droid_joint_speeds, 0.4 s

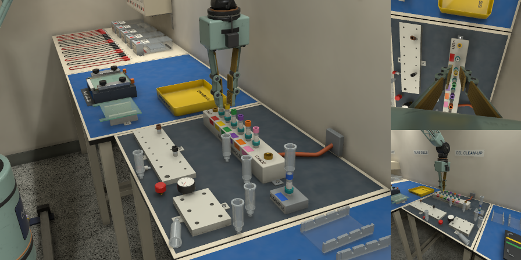R joints 9 31 99 1 52 80, 777 -112 124, -2 2 -100, 100 1 -2, 25. Torso joints 21. Base. Camera 307 -1204 600, 29 85 -44, 93 -35 -7

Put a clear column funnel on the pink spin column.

[0.28, -0.15, 0.14, 0.18, -0.01, -1.02, 0.83, 0.000, 0.000, 0.000, 0.000]
